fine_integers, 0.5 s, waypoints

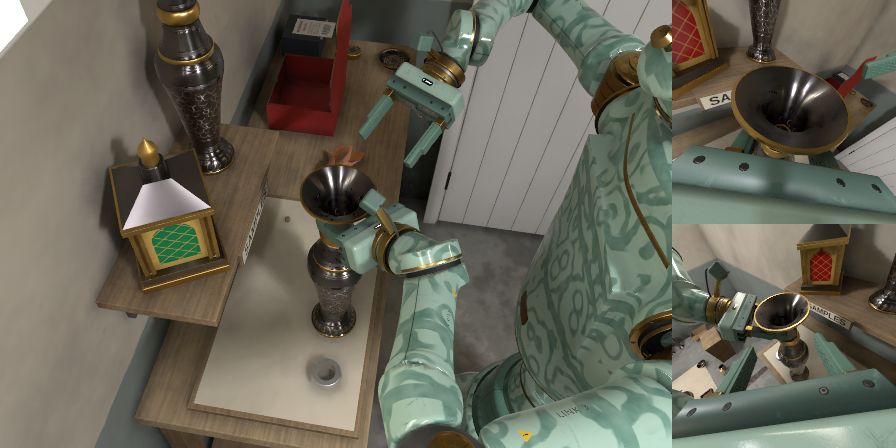R 414 -109 1209, 47 75 -47, 84 -54 -1, 80. L 469 -11 1141, 66 -63 -42, -69 -72 0, 54. Base. Camera 397 535 1816, 9 -61 -78, -98 -17 2
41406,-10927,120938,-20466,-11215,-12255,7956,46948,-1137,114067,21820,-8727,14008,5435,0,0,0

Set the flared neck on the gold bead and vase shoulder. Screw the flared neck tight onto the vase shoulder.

41493,-10869,120957,-20502,-11247,-12231,7956,46951,-1072,114025,21820,-8728,14002,8037,8,17,0
